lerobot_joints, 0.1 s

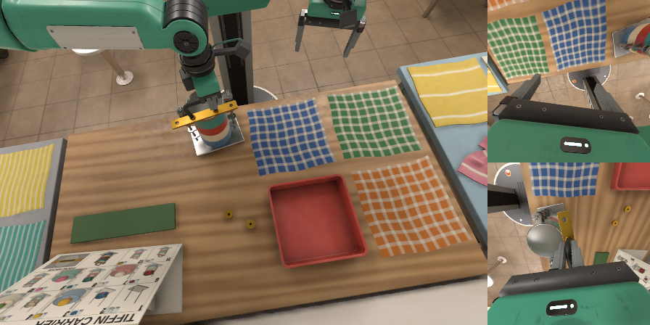R joints 104 34 -100 121 -82 82 -15, 459 -89 298, 1 0 -100, 98 18 1, 12. L joints 86 55 -73 139 99 -100 63, 375 208 330, 0 -1 -100, -36 -93 1, 110. Torso joints 716. Base. Camera 816 -29 763, -36 -1 -93, 14 99 -6
{"right_j1.pos": 103.6, "right_j2.pos": 33.6, "right_j3.pos": -99.8, "right_j4.pos": 120.7, "right_j5.pos": -81.9, "right_j6.pos": 82.2, "right_j7.pos": -14.8, "right_grip.pos": 11, "left_j1.pos": 86.4, "left_j2.pos": 55.1, "left_j3.pos": -72.8, "left_j4.pos": 138.6, "left_j5.pos": 99.5, "left_j6.pos": -100.5, "left_j7.pos": 63.3, "left_grip.pos": 100, "t1.pos": 716.1, "forward.pos": 0.0, "left.pos": 0.0, "turn_left.pos": 0.0}

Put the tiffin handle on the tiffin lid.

{"right_j1.pos": 104.0, "right_j2.pos": 34.5, "right_j3.pos": -99.1, "right_j4.pos": 127.9, "right_j5.pos": -81.8, "right_j6.pos": 82.1, "right_j7.pos": -8.5, "right_grip.pos": 0, "left_j1.pos": 86.4, "left_j2.pos": 55.1, "left_j3.pos": -72.8, "left_j4.pos": 138.6, "left_j5.pos": 99.4, "left_j6.pos": -100.5, "left_j7.pos": 63.3, "left_grip.pos": 100, "t1.pos": 716.2, "forward.pos": 0.2, "left.pos": 0.1, "turn_left.pos": 0.0}
